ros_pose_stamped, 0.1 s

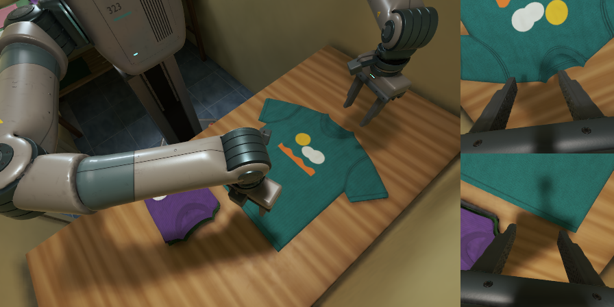R 672 -96 977, 0 0 -100, 97 25 0, 67. L 685 322 976, -1 0 -100, -95 32 1, 67. Base. Camera 804 -192 1540, -43 23 -87, 64 76 -11
right_pose: {position: {x: 0.6722, y: -0.0962, z: 0.9771}, orientation: {x: -0.611, y: -0.792, z: -0.001, w: 0.002}}
right_gripper: {position: 0.0666}
left_pose: {position: {x: 0.6849, y: 0.3215, z: 0.9764}, orientation: {x: 0.583, y: -0.813, z: -0.004, w: 0.002}}
left_gripper: {position: 0.0666}
base: {forward: 0.0000, left: 0.0000, turn_left: 0.000}

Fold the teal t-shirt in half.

right_pose: {position: {x: 0.6904, y: -0.0896, z: 0.9431}, orientation: {x: -0.659, y: -0.752, z: -0.002, w: -0.003}}
right_gripper: {position: 0.0636}
left_pose: {position: {x: 0.7048, y: 0.3335, z: 0.9426}, orientation: {x: 0.633, y: -0.774, z: -0.003, w: -0.001}}
left_gripper: {position: 0.0636}
base: {forward: -0.0001, left: -0.0001, turn_left: 0.000}
